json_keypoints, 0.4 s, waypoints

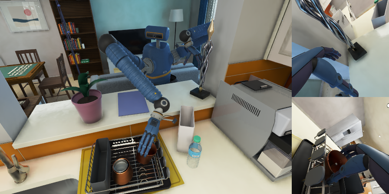R 644 -750 131, -5 -43 -90, 50 -79 35, 94, tips 15 -5 145, 23 104 142, 5 104 142, -11 99 137. L 434 -62 329, 0 0 -100, -100 0 0, 116, tips 15 27 139, 23 -111 142, 6 -111 142, -10 -112 137. Camera 1039 -1094 755, -64 56 -52, 68 73 -4
{"right": {"points": [650.1, -698.3, 239.2, 615.0, -705.0, 111.1, 672.3, -795.6, 151.3], "thumb": [14.8, -5.4, 145.1], "index": [23.3, 104.3, 142.3], "middle": [5.2, 103.8, 142.3], "ring": [-11.0, 98.8, 137.5]}, "left": {"points": [434.8, -62.2, 449.3, 366.4, -62.2, 329.5, 502.6, -62.0, 329.1], "thumb": [15.1, 26.9, 138.8], "index": [23.0, -110.9, 142.2], "middle": [6.0, -110.9, 142.1], "ring": [-10.5, -111.5, 137.4]}}

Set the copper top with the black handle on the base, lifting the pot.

{"right": {"points": [649.2, -704.2, 282.9, 618.0, -716.7, 157.6, 666.7, -795.3, 192.2], "thumb": [15.9, 34.9, 147.2], "index": [21.5, 71.2, 142.2], "middle": [5.7, 84.5, 141.1], "ring": [-10.7, 93.1, 137.6]}, "left": {"points": [434.6, -62.1, 449.4, 366.2, -62.0, 329.6, 502.4, -61.8, 329.3]}}
